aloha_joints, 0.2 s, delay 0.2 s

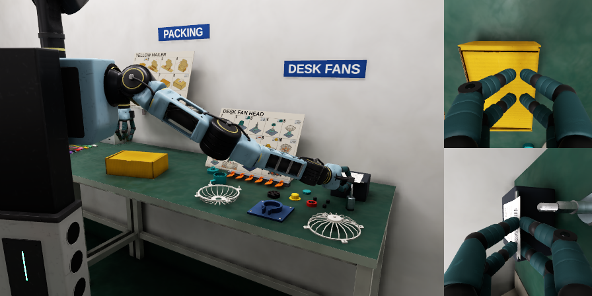R joints 154 124 -147 41 -18 17 -107, 294 -877 81, 69 -65 -32, -31 14 -94, 0, tips 18 -4 130, 19 8 131, -19 5 131, -19 -7 131. L joints 87 10 -93 62 89 -86 -136, 553 29 149, 0 0 -100, 99 -14 0, 4, tips 18 10 131, 19 -10 131, -19 -10 131, -19 10 131. Torso joints 719. Base. Camera -813 -585 455, 96 12 -24, 13 -99 0
[1.522, 0.171, -1.618, 1.085, 1.556, -1.497, -2.368, 0.03, 0.018, 0.010, 0.131, 0.019, -0.010, 0.131, -0.019, -0.010, 0.131, -0.019, 0.010, 0.131, 2.694, 2.163, -2.571, 0.714, -0.319, 0.305, -1.868, 0.00, 0.018, -0.004, 0.130, 0.019, 0.008, 0.131, -0.019, 0.005, 0.131, -0.019, -0.007, 0.131, 0.719, 0.000, 0.000, 0.000]

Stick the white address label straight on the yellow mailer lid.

[1.523, 0.174, -1.618, 1.089, 1.556, -1.496, -2.366, 0.03, 0.018, 0.010, 0.131, 0.019, -0.010, 0.131, -0.019, -0.010, 0.131, -0.019, 0.010, 0.131, 2.581, 2.153, -2.521, 0.804, -0.308, 0.264, -1.815, 0.00, 0.018, 0.003, 0.127, 0.019, -0.003, 0.126, -0.019, -0.007, 0.124, -0.019, 0.005, 0.125, 0.719, 0.000, 0.000, 0.000]
